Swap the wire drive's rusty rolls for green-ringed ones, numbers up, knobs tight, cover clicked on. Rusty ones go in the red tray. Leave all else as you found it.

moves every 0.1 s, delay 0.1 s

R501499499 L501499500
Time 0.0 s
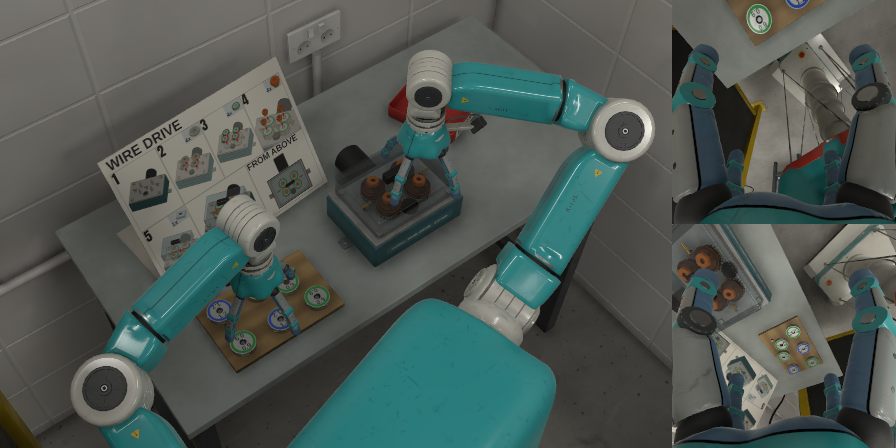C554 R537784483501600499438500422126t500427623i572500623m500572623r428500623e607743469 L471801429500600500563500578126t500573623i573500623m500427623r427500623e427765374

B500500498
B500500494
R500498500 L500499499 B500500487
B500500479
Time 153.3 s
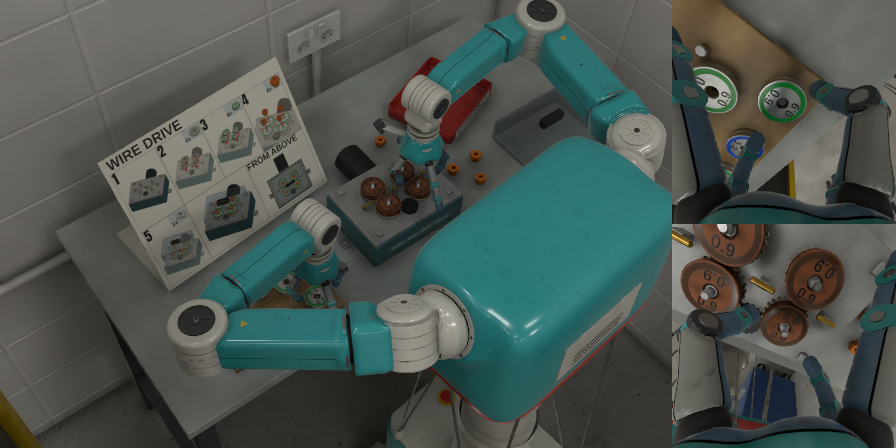C554 R543835523500600500593500537060t500463623i593500612m500537623r404500608e598780570 L492854469499600500590500544060t500537624i593500611m500464623r408500612e450794411

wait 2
Ri502500498
Ri502500498 L501498500
Ri502500498
Ri502500498
L500498499
hold
R500500500i504500497 L500500499
R501507500 L500506500
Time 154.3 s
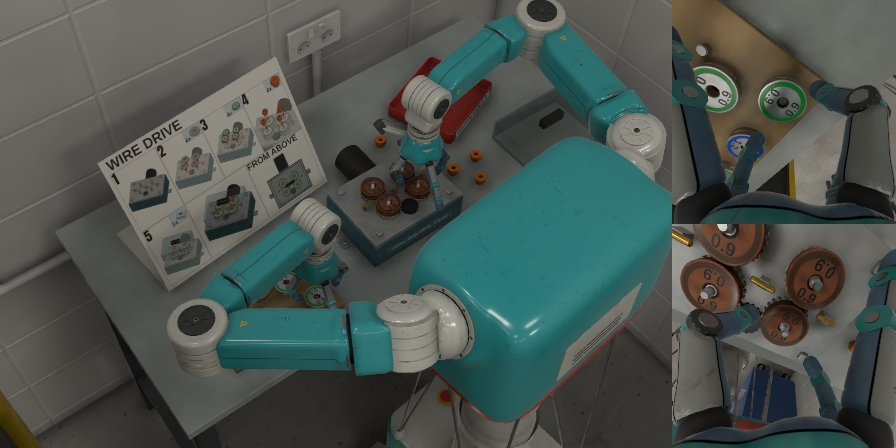C554 R543835523500600500593500537060t500463623i590500614m500537623r404500608e599780570 L492853469499600500590500544060t500537624i593500611m500464623r408500612e450794411

R501514500 L500512500
R501517500i503500497 L500514500
R501517499i503500497 L500514499
R501510499i503500497 L500509499
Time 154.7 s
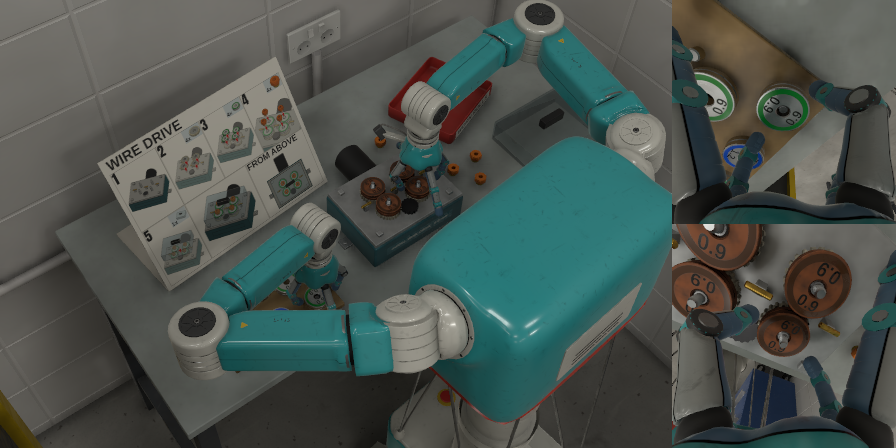C554 R543841523500600500593500537060t500463623i593500611m500537623r404500608e598784570 L492859469499600500590500544060t500537624i593500611m500464623r408500612e450798411

hold
hold
hold
Rt500505500m500495500 Lt500494500i503500497m500505500
hold
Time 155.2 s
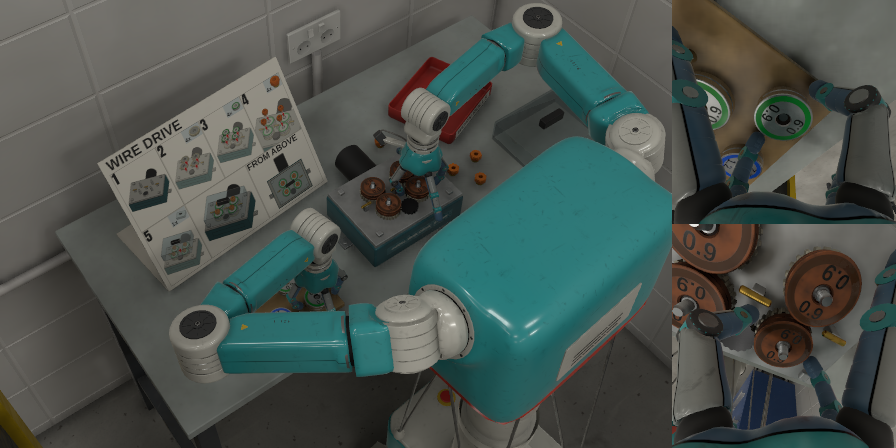C554 R543843523500600500593500537058t500464623i593500611m500536623r404500608e598784570 L492861469500600500590500544058t500536624i593500611m500464623r408500612e450798410

Rt500505500i503500497m500495500 Lt500494500m500505500
Rt500505500m500495500 Lt500494500m500506500
Rt500505500m500495500 Lt500495498i503500497m500507498
Rt500506499m500492498r501500501 Lt500482492i501500499m500525489r498500498
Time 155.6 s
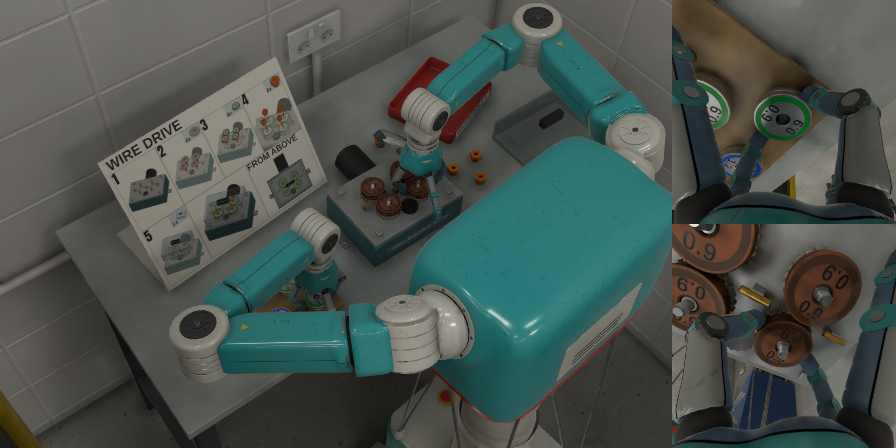C554 R543843523500600500593500537047t500470623i593500612m500530623r404500608e598784570 L492860469500600500590500544047t500530624i593500612m500470623r408500612e450798410

Rt500520491i501500499m500472486r502500502 Lt500475487i498500501m500535481r501500501
Rt500532481i499500501m500457470r504500504 Lt500473486i496500503m500537478r503500503
R501491499i496500503m500458472r505500504 L501490500t500471484i496500503m500540474r504500503
R501476499t500530483i495500503m500459473r505500504 L501475500t500471483i498500502m500541472r504500503
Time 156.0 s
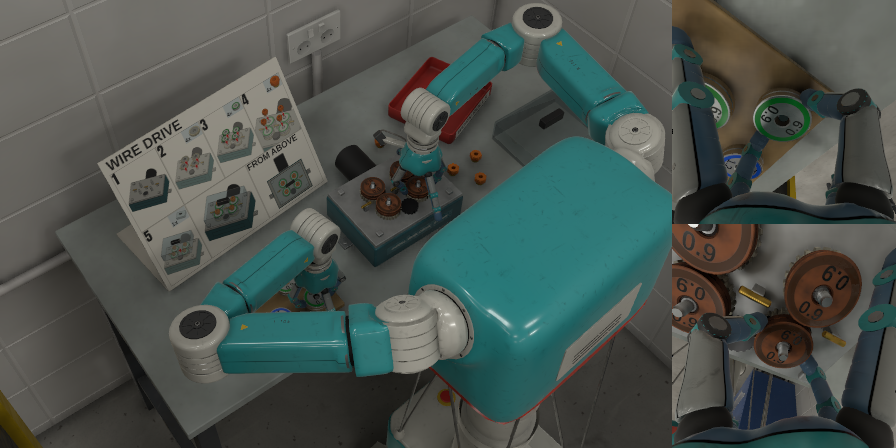C554 R543842523500600500593500537043t500472622i591500613m500528622r407500611e598784570 L492860469500600500590500544043t500527622i586500616m500471622r411500615e450798411

R502466510500502500500i495500503r505500504 L503459502i499500501r504500503
R504467528500505500500i494500504r505500504 L507447506500501500500e499470511
R506477546500508500500i494500503r506500504 L514445514t500470483m500543470e501471524
R507489556500510500500i494500503r506500504 L523451524t500470482m500544469e503478538
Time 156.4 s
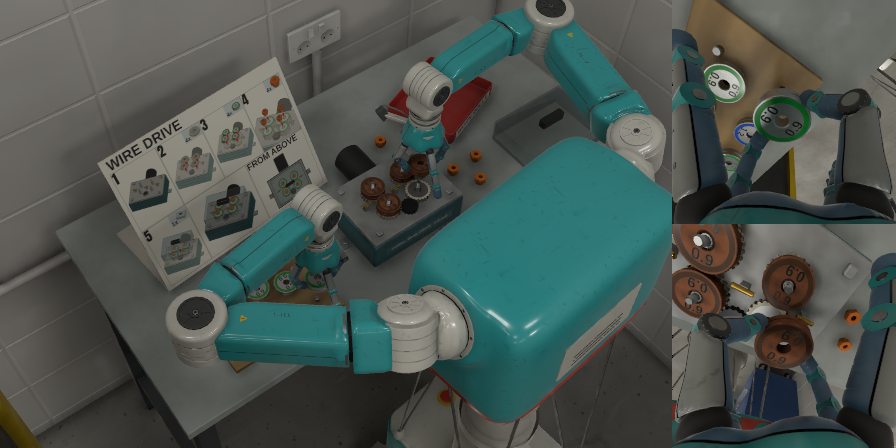C554 R544830534500600500595500530043t500473622i583500618m500529622r413500616e606777573 L495840472499600501590500543043t500527622i586500617m500471622r415500617e450787415

R507496560500512500500i495500503r506500503 L531463533500501500500e509485554
R507498561500512500500i495500503r505500503 L537476539500502500500i499500500e514492561
R508499561500512500500i495500502r505500503 L540487542e520497563
R508498561500512501500i497500501r505500502 L541494544500501500500e526498561
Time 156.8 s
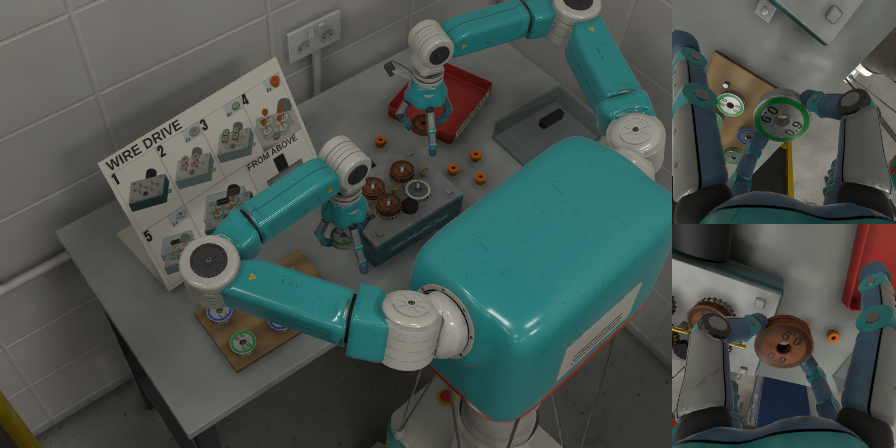C554 R547830560501600499599500513043t500473622i577500621m500529622r419500620e618778576 L509829488500600500591500541043t500527622i583500619m500471622r415500618e456783440

R507499560501512501500 L541497544500501500500e530497556
R507501559501512500500 L541498543501502500500
R507511555501511500500r502500501 L541499543
R506525550501511500500 L541499543500501500500
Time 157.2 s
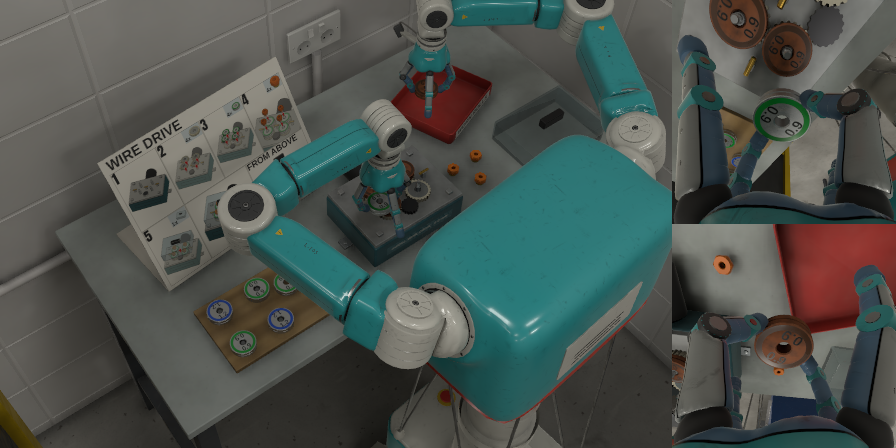C554 R550833586500600499600500496043t500473622i576500622m500529622r424500621e623779577 L527829507499600500592501539042t500527622i581500620m500471622r415500618e471782463

R505535539500512500500 L539499541500501500500
R503540523500512500500 L534501536501502500500
R501535510501511500500 L525505526
R500525503501509500500 L513510513
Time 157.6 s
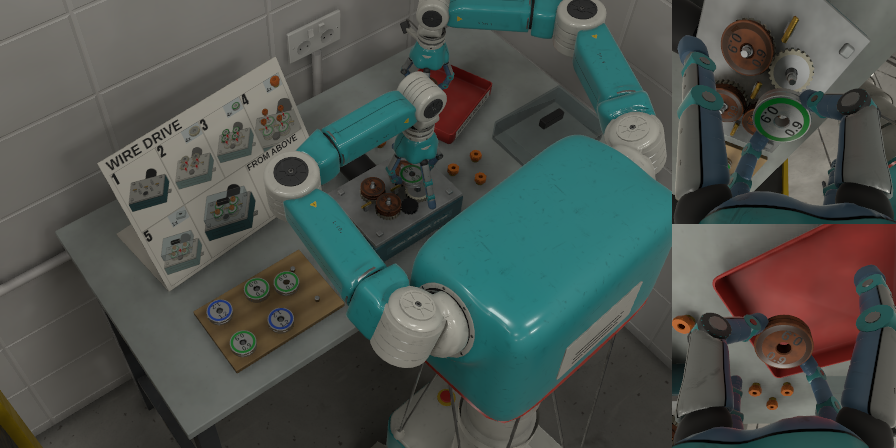C554 R552849598501600499598499479043t500473622i576500622m500529622r425500622e621788577 L542831522499600500593501537042t500527622i581500620m500471622r415500618e487781476

R501513500501506500500 L504510504
R500505498 L501505500
hold
hold
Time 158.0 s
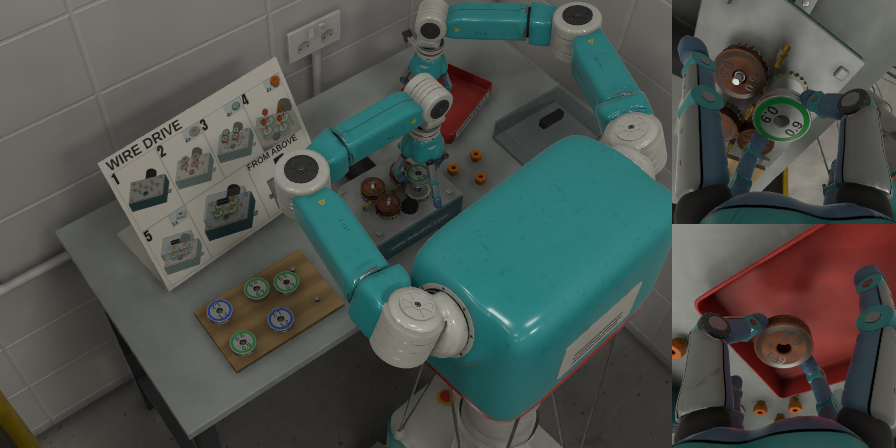C554 R552853598501600500596499473043t500473622i576500622m500529622r425500622e621790577 L543834524499600500593501537042t500527622i581500620m500471622r415500618e488783477

hold
hold
R501497499 L501498499500501500500
hold
R501497499
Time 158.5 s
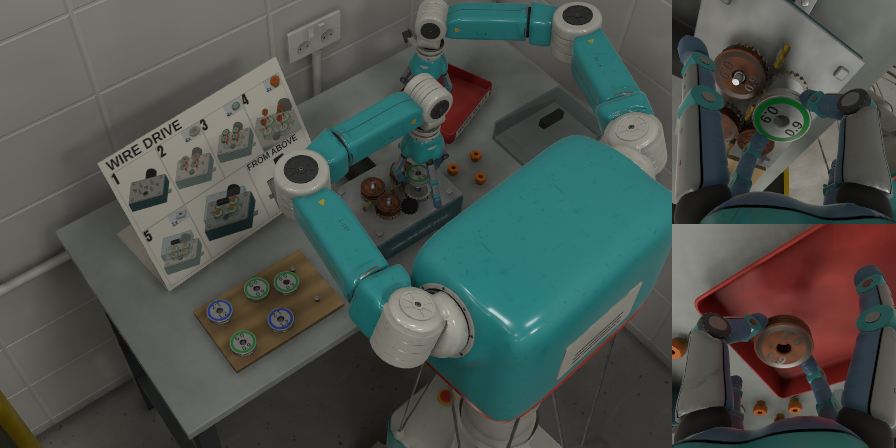C554 R552853598501600500596499474043t500473622i576500622m500529622r425500622e621790577 L543834524500600500593500536042t500527622i581500620m500471622r415500618e488783477

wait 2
R500498498 L501499499
R500499497 L503500499t500470483
R499500495 L503502499
R500501495 L502503499
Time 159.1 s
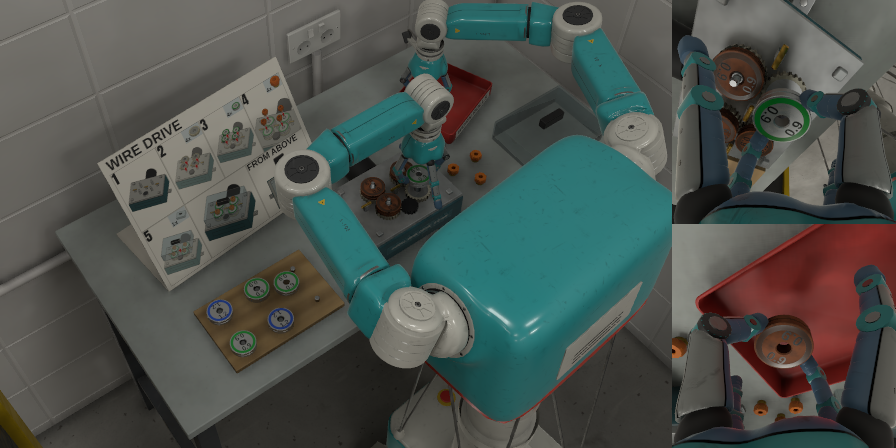C554 R552854597501600500596499473043t500473622i576500622m500529622r425500622e621790577 L543834523500600500593500536043t500527622i581500620m500471622r415500618e488783477

R499501495 L501504499
R499501495 L501504499
R500501494 L501504499
R500502496 L501503499
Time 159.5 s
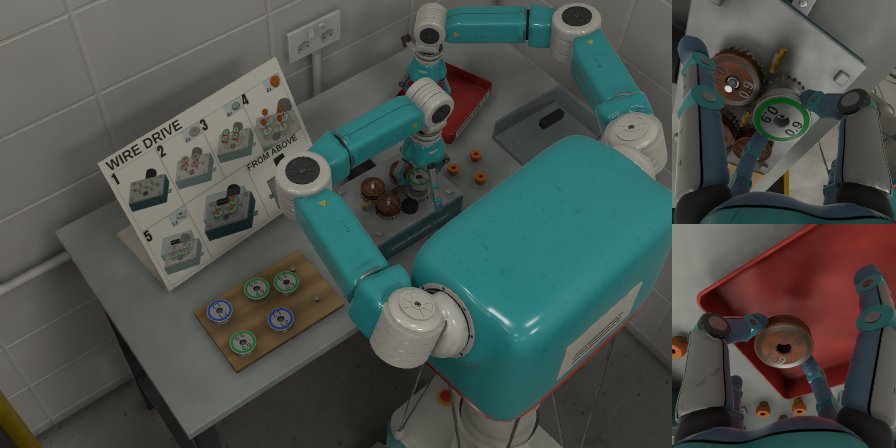C554 R551855595501600500596499474043t500473622i576500622m500529622r425500622e621790577 L544837524500600500593500537043t500527622i581500620m500471622r415500618e488785477

R500502498 L501503499t500471484m500543469
R500503498 L501504499
R501503499 L500504499
R501503499 L500503499
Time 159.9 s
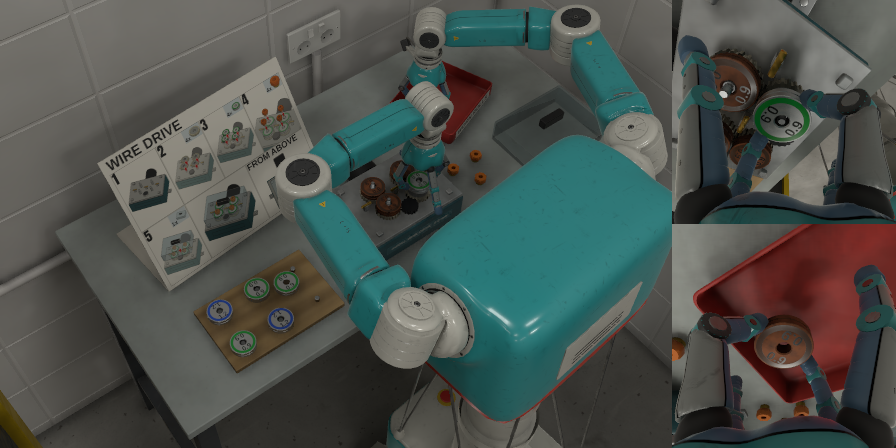C554 R551857595501600500596499474043t500473622i576500622m500529622r425500622e621792577 L544840523500600500593500537043t500527622i581500620m500471622r415500618e488786477

R500503500 L501503499
R500503500 L501504499t500470483m500544468
R501503500 L501505500
R501503499 L501504500
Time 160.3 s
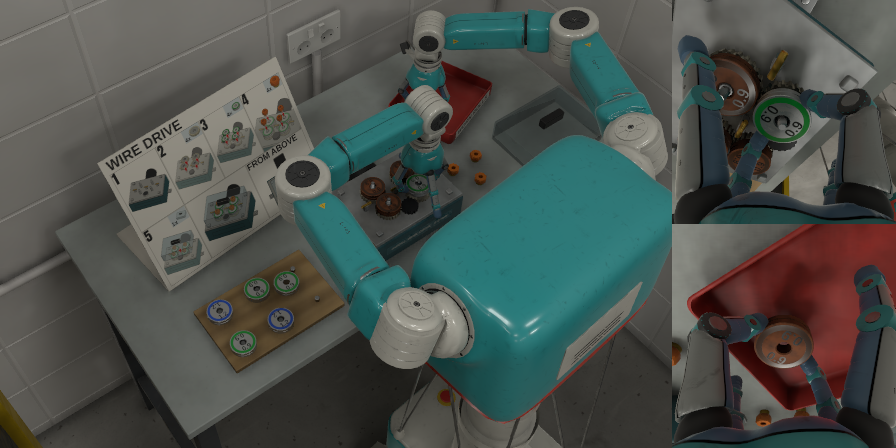C554 R551859595501600500596499474043t500473622i576500622m500529622r425500622e620793577 L543842523499600500593501536042t500527622i581500620m500471622r415500618e488788477

R501503499 L501503500
R501504500
R501504500
R500504499
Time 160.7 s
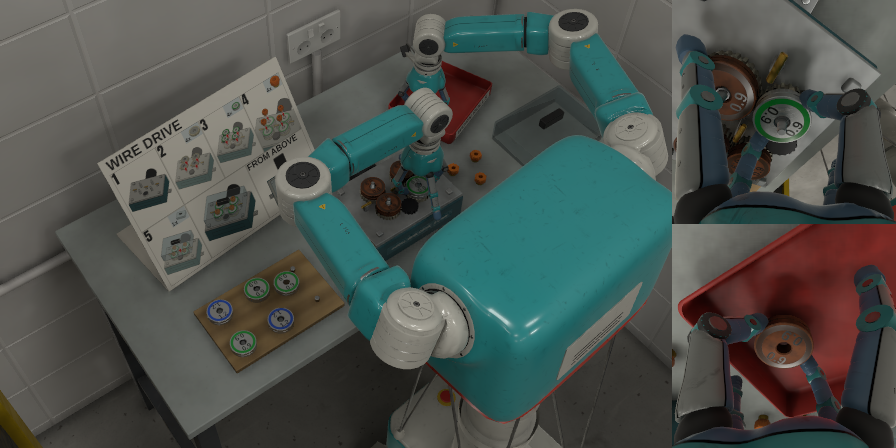C554 R551862595501600500596499474043t500473622i576500622m500529622r425500622e620794577 L543843523499600500593501537042t500527622i581500620m500471622r415500618e488788477

R500503499
R501503499
R501502500
hold
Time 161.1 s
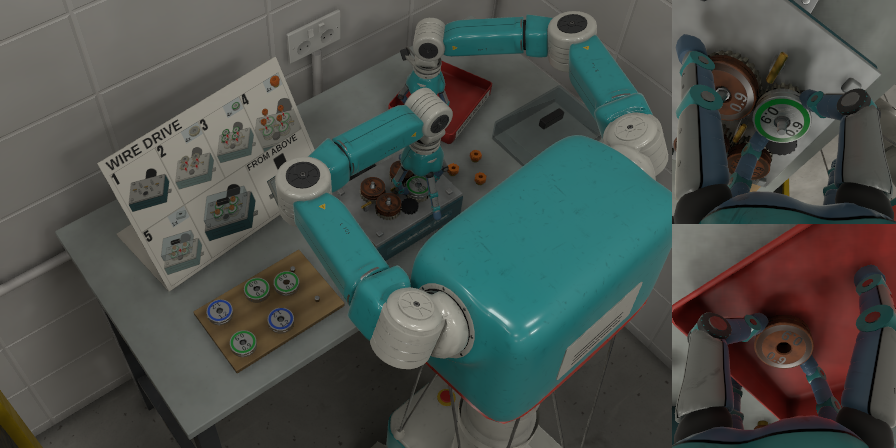C554 R551864595500600500596499474043t500473622i576500622m500529622r425500622e620795577 L543843523499600500593501536042t500527622i581500620m500471622r415500618e488788477

hold
L501498500
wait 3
Rt500526487m500463479 L500499500t500474487i502500499m500540474
Rt500511496m500483494 Lt500488496m500520493
Rt500499500m500500501 Lt500501500i501500500m500500501
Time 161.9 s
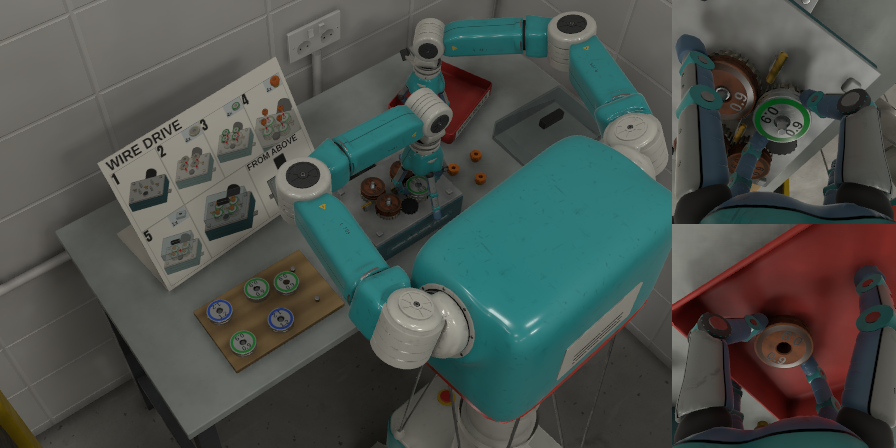C554 R551864595501600500596499474043t500472622i576500622m500529622r425500622e620795577 L543843523499600500593501536043t500527622i582500620m500471622r415500618e488788477

Rt500498500m500502500 L501499500t500501500m500498500
Rt500498500m500503500 Lt500502500m500497500
R501500499t500498500m500504500 Lt500503500i499500501m500497500
Rt500495500i508500496m500507500r491500496 Lt500506500i506500496m500496500r495500497
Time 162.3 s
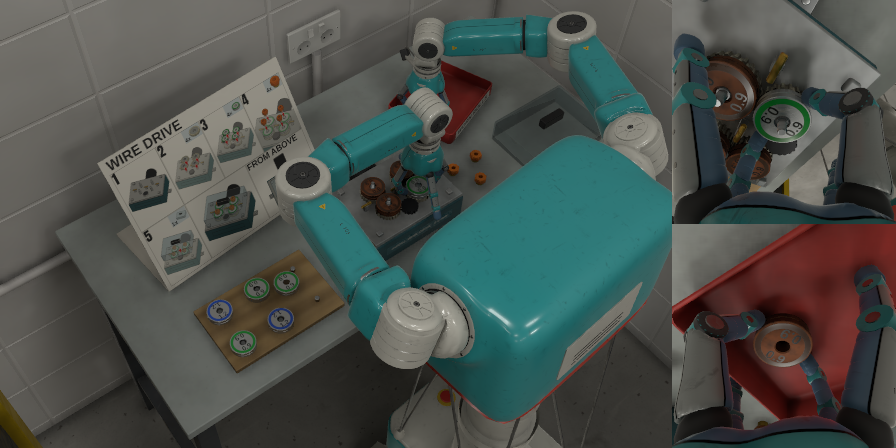C554 R551864595501600500596499474048t500469623i576500622m500530622r425500622e620795577 L543843523499600500593500537049t500530622i582500619m500468623r415500618e488788477

Rt500494500i514500492m500508501r488500494 Li508500494m500496500r492500494
Rt500494500i514500492m500508501r488500493 Lt500504501i509500494
Rt500495500i512500492r491500494 Li506500495r496500497
Rt500499500i508500494m500506501r493500494 Li510500492r496500497
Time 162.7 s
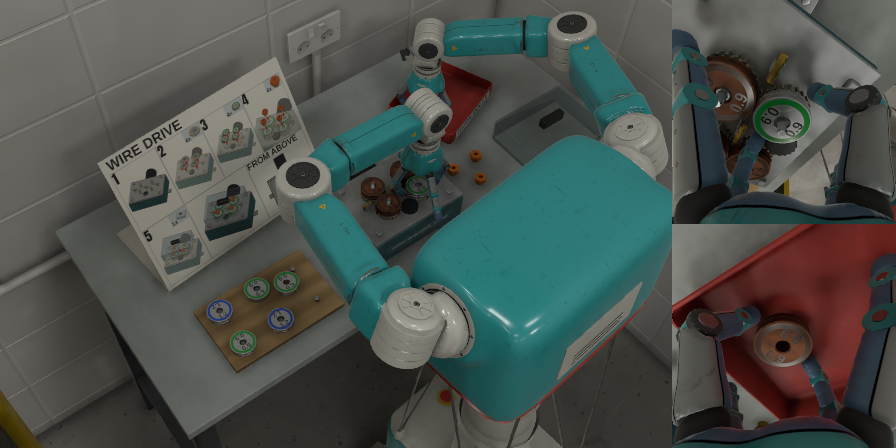C554 R551864595500600500596499474059t500463623i590500614m500535622r413500616e620795577 L543843523500600500593500537059t500536623i587500616m500464623r409500613e488788477

R501498500t500501500m500506501r494500495 L501498499r496500497
R501496500i503500497 L501496499
R501484499m500504501r495500495 L501484499r497500497
R500469498500499501500m500499501 L499470498
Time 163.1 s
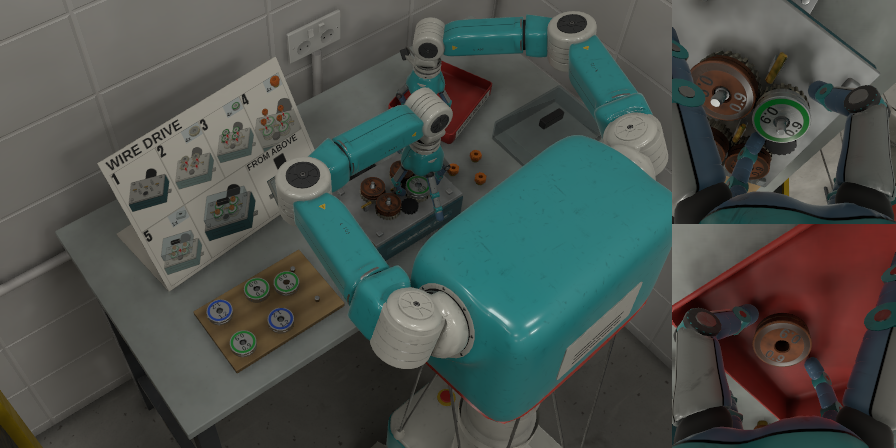C554 R551863595501600500596499474064t500463623i595500610m500540623r409500613e620794577 L544842523500600500593500537060t500536623i595500609m500463623r406500610e488787477

R499453495500493501500m500497500 L485469488500504500500
R498444491500486500500i502500498m500496500 L466478475500509500500
R494445478500480500500 L453488466500513500500
R492453464500477500500 L449495463500517500500
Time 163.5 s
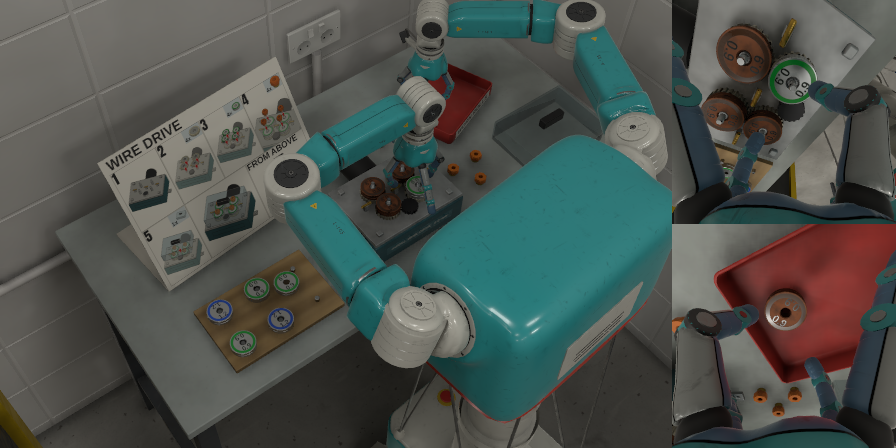C554 R550843592500600500599500487062t500463623i593500611m500538624r408500612e621784577 L534831517500600501596500528060t500536623i596500609m500463623r404500609e476782468

R490468452500476500500i502500498 L449498463499519500500
R487482444500476500500 L448499463499519500500
R485492440500476499500 L448499463500518500500
R486496440500476499500i502500498 L448499463500519501500
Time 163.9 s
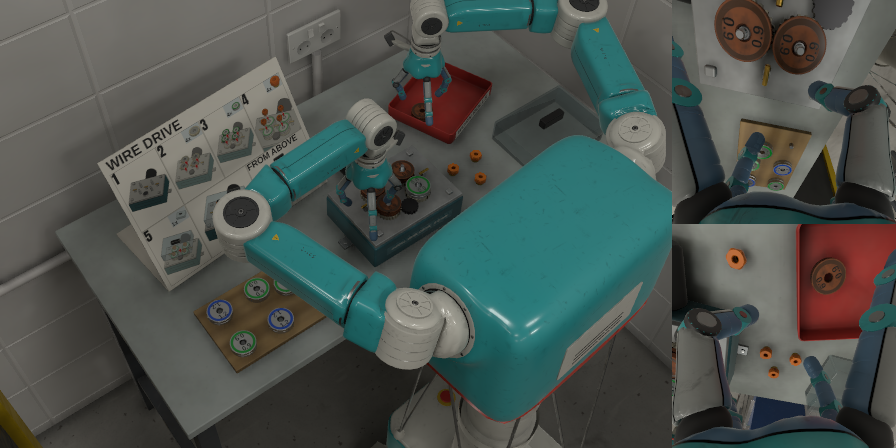C554 R545832571500600500597500523061t500463623i592500612m500537624r408500612e616779576 L511831501500600500600500501060t500536623i596500609m500463623r404500608e459783446

R486499439500475500500 L448500462499519501500
R486499439499475500500i504500496 L449502462499519500500
R487499445499476500500 L452512465500519500500
R489501451500476500500 L456525468500519501500
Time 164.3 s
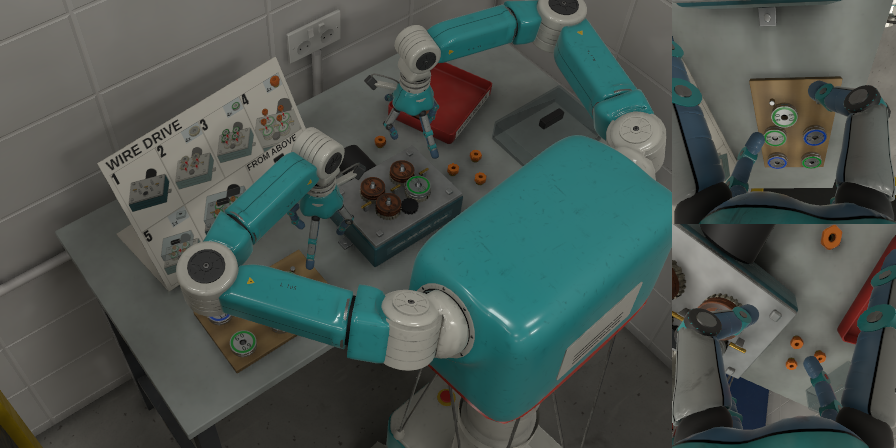C554 R538831546500600500582500557061t500463623i592500613m500537624r408500612e604780572 L488832486500600501596500473060t500536623i596500609m500463623r404500608e450784421

R493506467500479500500 L469535477499519501500
R497510483500484500500 L482540487499519501500
R499509494500491500500 L492535495500516500500
L497525498500512500500
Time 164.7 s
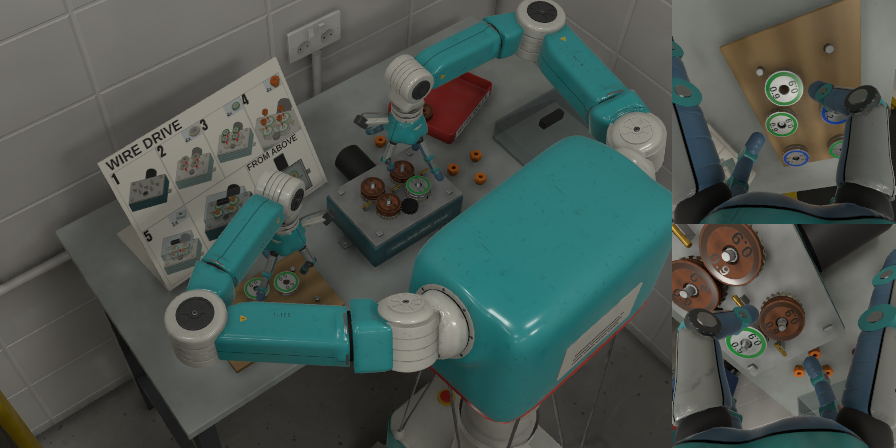C554 R535835534501600500564499577061t500463623i592500612m500537624r408500612e598782570 L477848477500600500585500448060t500536623i596500609m500463623r404500608e450791410

L500512499500507500500
R501498500499500501500
hold
R501499500500500500500
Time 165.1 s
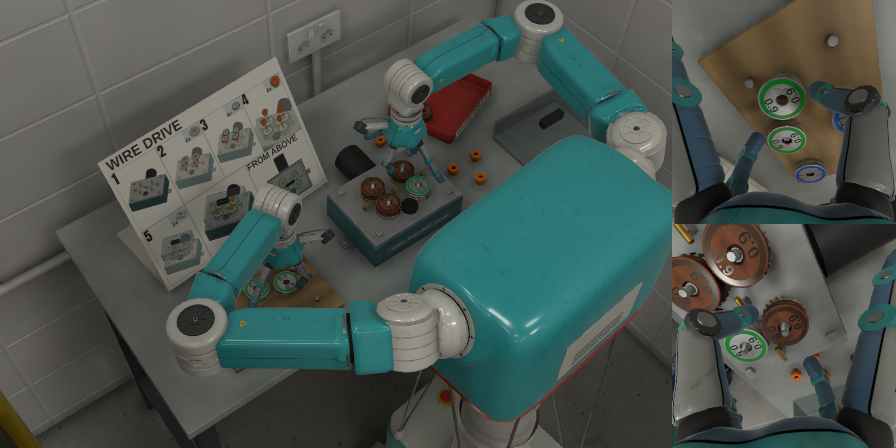C554 R535835534500600500563500578061t500463623i592500612m500537624r408500612e599782570 L476853477500600500581500441060t500536623i596500609m500463623r404500608e450793410

L501499500
R501505499 L501505500
R501513500 L502512500
R500518500 L502516500
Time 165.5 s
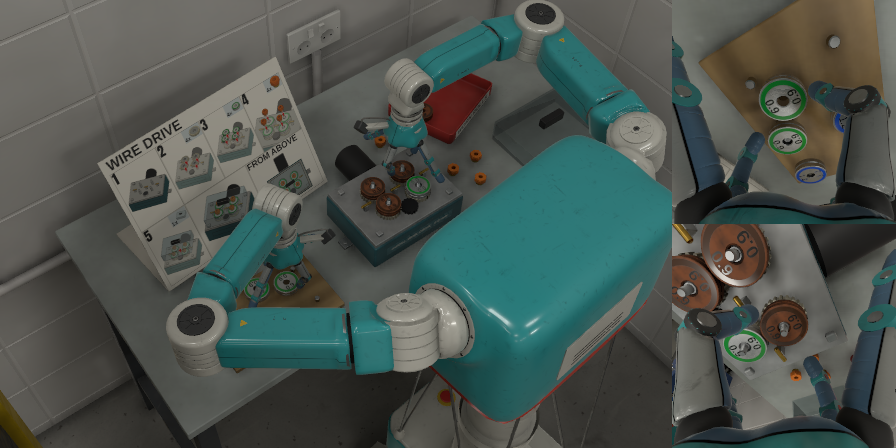C554 R536837534500600500563500578061t500463623i592500612m500537624r408500612e599784570 L476855477500600500581500441060t500536623i596500609m500463623r404500608e450794411

R500517500 L501517500
R501511500 L500511499
L500503500
R501499499
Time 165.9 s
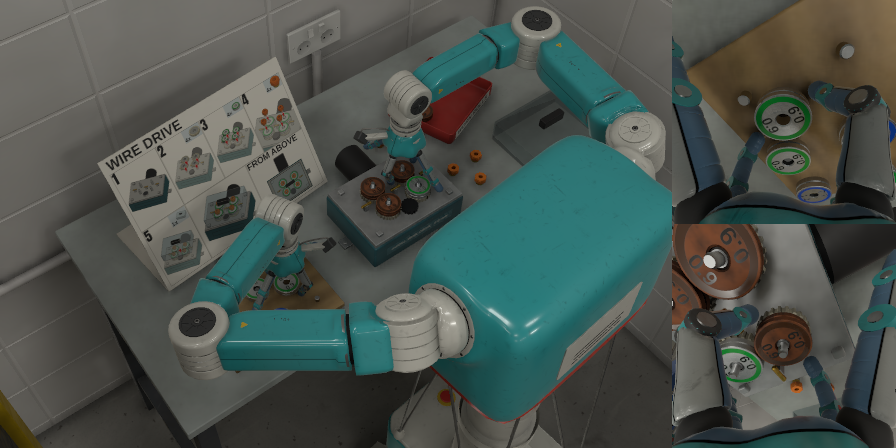C554 R535843534500600500562500578061t500463623i592500612m500537624r408500612e598787570 L477861478500600500581500441060t500536623i596500609m500463623r404500608e450797411

hold
Rt500502501m500497500 Lt500497500m500502500
Rt500510501m500494500 Lt500495500m500505500
Rt500510500 Lt500495500
Rt500506500m500494500 Lt500495500m500505500
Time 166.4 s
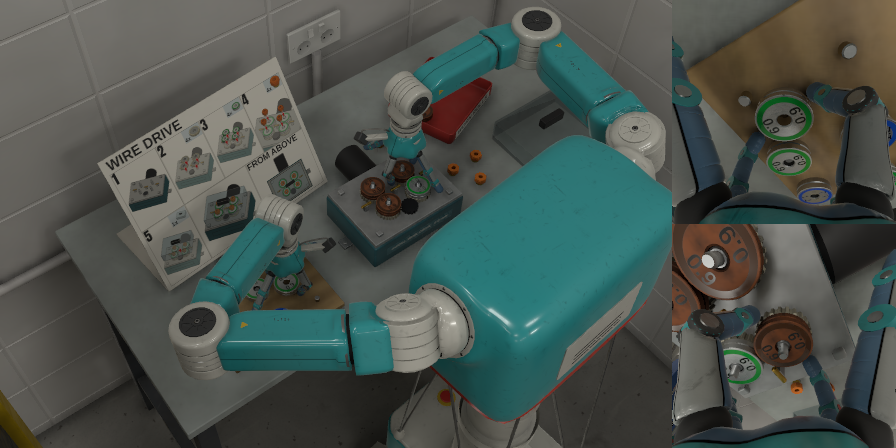C554 R535843534500600500563500578052t500468624i592500612m500534624r408500612e598787570 L477861478500600500581500441053t500533623i596500609m500466623r404500608e450797411

Rt500503499m500496499 Lt500495500m500505500
Rt500513495i503500498m500482493r497500498 Lt500499500m500505500
Rt500523489i501500500m500469485r499500500 Lt500487495i499500501m500517494r501500501
Rt500528485i497500502m500464479r503500502 Lt500472486i497500503m500536480r504500504
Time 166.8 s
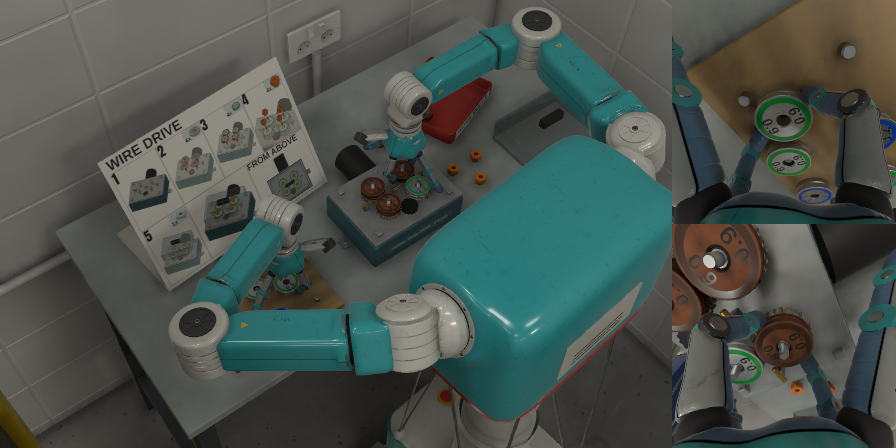C554 R535843534500600500562500578045t500471623i592500612m500530623r408500612e598787570 L477861478500600500581500441047t500530624i596500609m500470623r404500608e450797411

Rt500529484i494500505m500463478r506500505 L501498499t500466479i494500505m500544469r505500504
R501487500i495500504m500463478r505500504 L501485499t500469482i493500505m500541472r505500504
R501473501t500529484i497500502m500462477r503500502 L502469500t500470483i494500504m500541473r505500504
R505466512500503500500 L506452504501494501500t500471484i495500504m500540474r505500504
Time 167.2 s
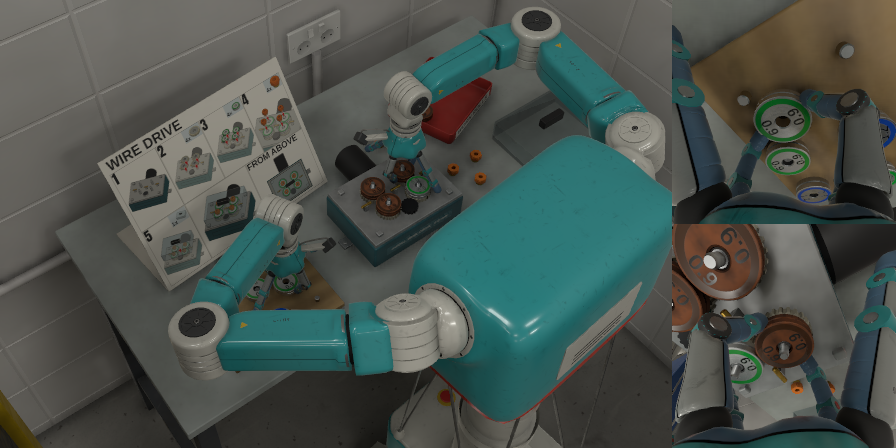C554 R535840534500600500562500578043t500473622i587500616m500529622r413500616e599784570 L477857478500600500581500441043t500527622i589500614m500471623r409500613e450794411

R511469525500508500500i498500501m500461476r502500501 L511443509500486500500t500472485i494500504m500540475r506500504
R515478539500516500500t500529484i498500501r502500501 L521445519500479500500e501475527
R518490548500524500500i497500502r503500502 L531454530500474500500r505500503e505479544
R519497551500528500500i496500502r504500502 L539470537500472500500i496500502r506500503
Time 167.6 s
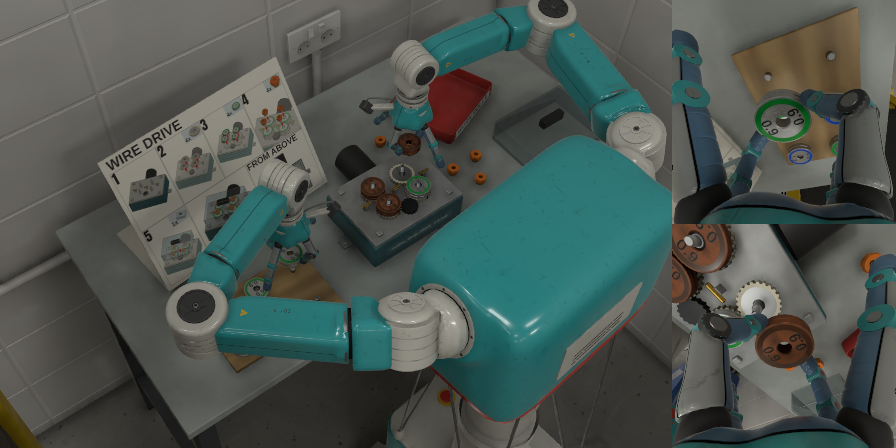C554 R540830546501600500575500566043t500473622i584500618m500529622r416500618e609779574 L483835484500600501592501461043t500527622i583500618m500471623r415500617e451784422

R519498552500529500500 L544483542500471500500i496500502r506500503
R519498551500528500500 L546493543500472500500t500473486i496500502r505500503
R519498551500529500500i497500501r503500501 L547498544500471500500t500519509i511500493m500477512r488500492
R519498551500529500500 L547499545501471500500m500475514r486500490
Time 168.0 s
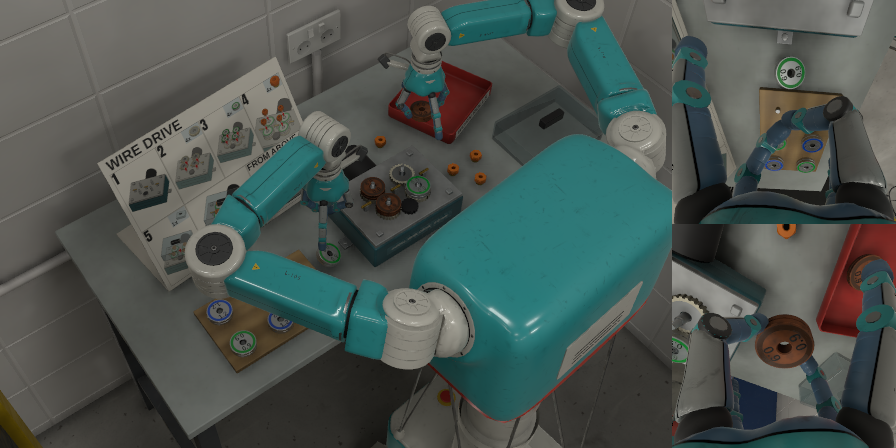C554 R548830569500600499596500529043t500473622i580500620m500529622r420500620e622779577 L502829502499600500600501502000t500507613i580500620m500498610r421500620e460783448

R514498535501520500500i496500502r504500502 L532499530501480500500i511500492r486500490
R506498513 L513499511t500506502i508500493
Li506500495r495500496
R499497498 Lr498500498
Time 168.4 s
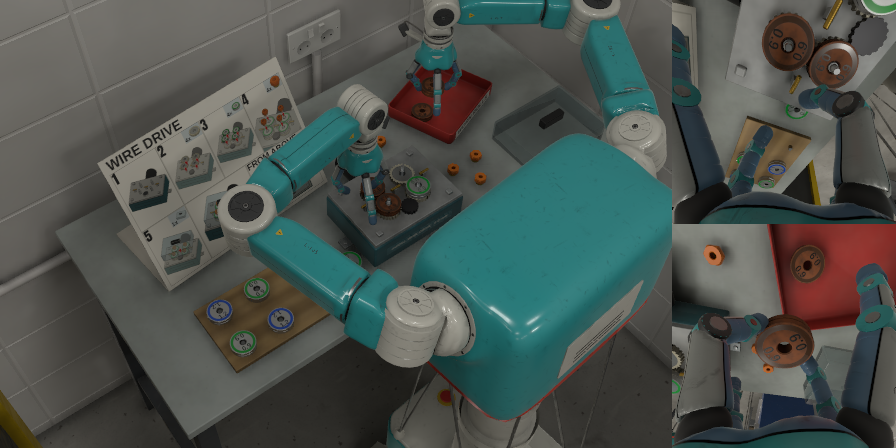C554 R553830581500600500600500506043t500473622i576500622m500529622r424500622e625779577 L513829512499600500597501525039t500526623i593500611m500474623r405500610e466783457

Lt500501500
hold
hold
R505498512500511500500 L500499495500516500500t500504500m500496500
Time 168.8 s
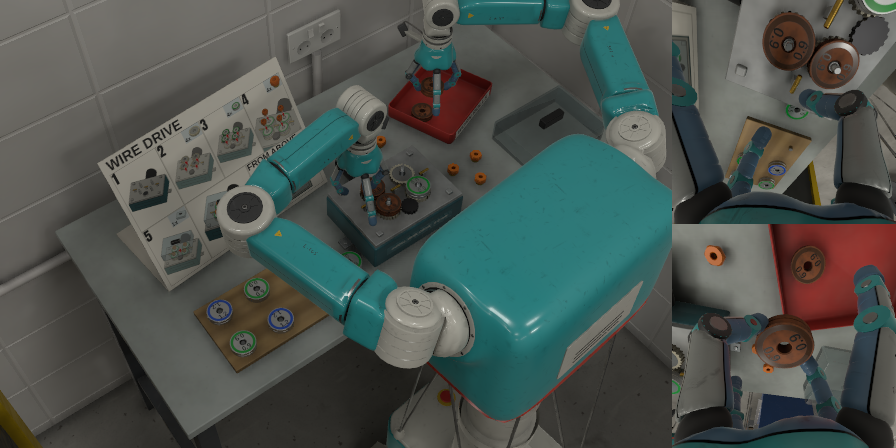C554 R553830581501600500600499506043t500473622i576500622m500529622r424500622e625779577 L512830512499600500597501525040t500527623i596500608m500473623r404500608e466783457

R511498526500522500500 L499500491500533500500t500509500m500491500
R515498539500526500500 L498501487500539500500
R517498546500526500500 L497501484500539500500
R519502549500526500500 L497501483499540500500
